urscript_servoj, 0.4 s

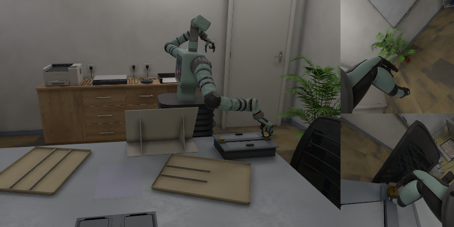R joints -6 65 -12 113 45 -78 94, 376 -470 92, -1 -1 -100, 80 -60 0, 11, tips 13 23 104, 12 55 105, 6 38 53. L joints -59 81 97 121 137 -100 46, 260 461 490, 0 0 -100, -100 0 0, 34, tips 12 -7 105, 12 -72 105, 5 -37 62. Torso joints 297. Base. Camera -380 -1950 742, 12 94 -31, 99 -12 0
servoj([-0.0970, 1.1390, -0.2158, 1.9670, 0.7852, -1.3597, 1.6413]) # right
rq_move(221) # right
set_thumb([0.013, 0.023, 0.104]) # right
set_index([0.012, 0.055, 0.105]) # right
set_middle([0.006, 0.038, 0.053]) # right
servoj([-1.0353, 1.4118, 1.6936, 2.1115, 2.3887, -1.7517, 0.7995]) # left
rq_move(147) # left
set_thumb([0.012, -0.007, 0.105]) # left
set_index([0.012, -0.072, 0.105]) # left
set_middle([0.005, -0.037, 0.062]) # left
set_torso([0.297])
set_base([0.000, 0.000, 0.0000])

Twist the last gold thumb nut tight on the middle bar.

servoj([-0.0893, 1.1354, -0.2185, 1.9655, 0.7866, -1.3623, 1.6422]) # right
rq_move(207) # right
set_thumb([0.012, 0.020, 0.104]) # right
set_index([0.012, 0.059, 0.105]) # right
set_middle([0.006, 0.038, 0.052]) # right
set_base([0.000, 0.000, 0.0005])
